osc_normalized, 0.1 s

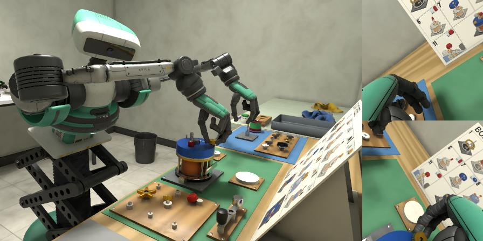R 632 -10 117, 0 -1 -100, 87 50 0, 14, tips 14 32 123, 23 60 124, 5 61 125, -10 43 56, -22 41 51. L 636 235 132, 0 0 -100, -100 -9 0, 29, tips 15 -24 124, 24 -69 125, 6 -69 125, -10 -40 66, -22 -40 59. Base. Camera 923 -683 356, -49 83 -25, 85 52 5

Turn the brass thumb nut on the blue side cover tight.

[0.000, 0.000, 0.000, 0.002, 0.000, -0.350, 1.00, 0.000, 0.000, 0.000, 0.000, 0.000, 0.000, 0.000, 0.000, 0.000, 0.000, 0.000, 0.000, 0.000, 0.000, 0.000, 0.000, 0.000, 0.000, 0.000, 0.000, 0.000, 0.39, 0.000, 0.000, 0.000, 0.000, 0.000, 0.000, 0.000, 0.000, 0.000, 0.000, 0.000, 0.000, 0.000, 0.000, 0.000, 0.000, 0.000, 0.000]
